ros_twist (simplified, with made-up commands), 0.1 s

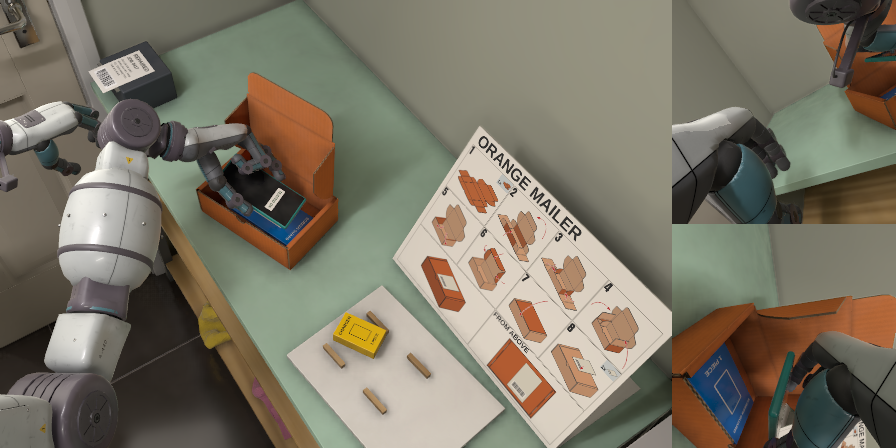R 758 -45 909, 13 -72 -68, 99 10 7, 45, tips 21 13 153, 22 100 155, 8 55 79. L 598 259 898, 34 3 -94, -94 -7 -34, 45, tips 21 -25 153, 30 -90 154, 6 -91 155. Base. Camera 259 -704 1932, 42 40 -81, 69 -73 0

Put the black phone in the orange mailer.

right_twist: {linear: {x: 0.032, y: 0.008, z: -0.121}, angular: {x: -0.02, y: 0.13, z: 0.01}}
right_gripper: {position: 0.030}
right_thumb: {thumb_x: 0.000, thumb_y: 0.000, thumb_z: 0.000}
right_index: {index_x: 0.000, index_y: 0.000, index_z: 0.000}
right_middle: {middle_x: 0.000, middle_y: 0.000, middle_z: 0.000}
left_twist: {linear: {x: 0.000, y: 0.000, z: 0.000}, angular: {x: 0.00, y: 0.00, z: 0.00}}
left_gripper: {position: 0.045}
left_thumb: {thumb_x: 0.000, thumb_y: 0.000, thumb_z: 0.000}
left_index: {index_x: 0.000, index_y: 0.000, index_z: 0.000}
left_middle: {middle_x: 0.000, middle_y: 0.000, middle_z: 0.000}
cmd_vel: {linear: {x: 0.000, y: 0.000}, angular: {z: 0.00}}
